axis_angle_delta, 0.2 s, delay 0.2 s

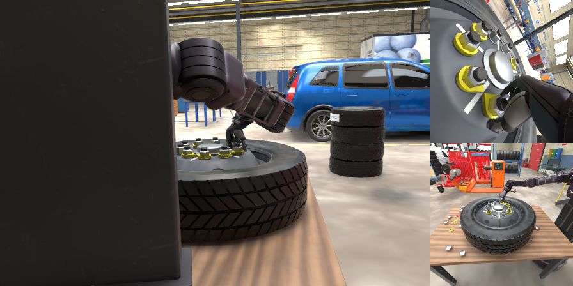R 656 -314 229, 19 -24 -95, 77 64 0, 33, tips 13 8 104, 13 71 105, 5 37 61, -9 35 52, -18 32 47. Base. Camera -572 -140 463, 98 -7 -17, -8 -100 -3

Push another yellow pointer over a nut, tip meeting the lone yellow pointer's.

position: -0.3 0.0 2.6; thumb: 0.0 0.0 0.0; index: 0.0 0.0 0.0; middle: 0.0 0.0 0.1; ring: 0.0 0.0 0.2; little: 0.0 0.0 0.2
base: 0.0 0.0 0.0
